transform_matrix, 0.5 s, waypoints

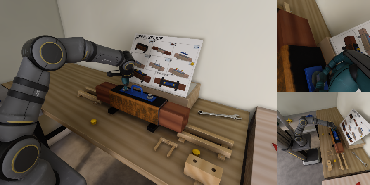R 597 70 953, -1 -1 -100, 80 60 -1, 6, tips 14 25 90, 15 51 90, 6 36 59. Base. Camera 18 -418 1348, 72 50 -48, 57 -82 -2
matrix: -0.596 0.803 -0.012 0.597 0.803 0.596 -0.006 0.070 0.003 -0.013 -1.000 0.953; gripper: 0.006; thumb: 0.014 0.025 0.090; index: 0.015 0.051 0.090; middle: 0.006 0.036 0.059
base: 0.000 0.000 0.000

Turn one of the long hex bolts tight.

matrix: 0.529 0.849 -0.009 0.594 0.849 -0.529 0.001 0.071 -0.004 -0.008 -1.000 0.954; gripper: 0.000; thumb: 0.015 0.032 0.088; index: 0.016 0.044 0.088; middle: 0.006 0.036 0.055
